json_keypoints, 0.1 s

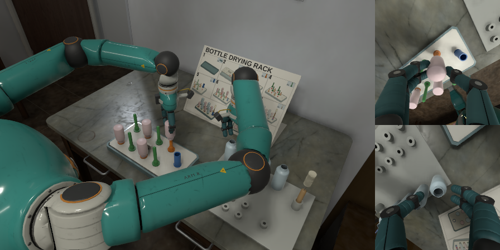R 612 -259 884, -1 1 -100, 51 86 0, 52, tips 0 -35 145, 12 34 147, -12 34 147. L 513 -62 910, 1 0 -100, -64 -77 0, 27, tips 0 22 145, 12 -22 147, -12 -22 147. Base. Camera -6 -512 1508, 61 44 -66, 60 -80 1
{"right": {"points": [613.3, -260.2, 1003.5, 593.9, -290.4, 883.4, 631.1, -228.3, 883.6], "thumb": [0.0, -35.3, 145.4], "index": [11.5, 34.2, 146.7], "middle": [-11.5, 34.2, 146.6]}, "left": {"points": [511.8, -62.0, 1030.1, 497.4, -80.2, 910.0, 527.7, -44.0, 910.2], "thumb": [0.0, 22.4, 145.1], "index": [11.5, -22.1, 146.6], "middle": [-11.5, -21.7, 146.7]}, "base": [0.0, 0.0, 0.000]}

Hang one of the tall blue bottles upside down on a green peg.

{"right": {"points": [613.6, -260.4, 978.5, 596.3, -286.3, 858.5, 628.6, -232.4, 858.6], "thumb": [0.0, -30.9, 145.3], "index": [11.5, 29.8, 146.7], "middle": [-11.5, 29.8, 146.6]}, "left": {"points": [511.4, -63.4, 1009.1, 502.7, -75.4, 888.9, 523.8, -50.3, 889.3], "thumb": [0.0, 7.5, 139.7], "index": [11.5, -10.2, 143.3], "middle": [-11.5, -8.9, 142.8]}}
